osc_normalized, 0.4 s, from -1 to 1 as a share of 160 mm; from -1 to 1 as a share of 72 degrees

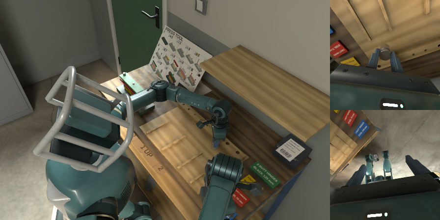R 375 -181 337, 0 0 -100, 0 -100 0, 110. L 523 214 116, 1 0 -100, 17 99 0, 31. Base. Camera 194 -481 1055, 10 70 -71, 99 -14 0

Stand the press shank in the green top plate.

[0.000, 0.000, 0.000, 0.000, 0.000, 0.000, -1.00, -0.355, 0.392, 0.278, 0.000, -0.006, 0.195, 0.64, 0.000, 0.000, 0.000]
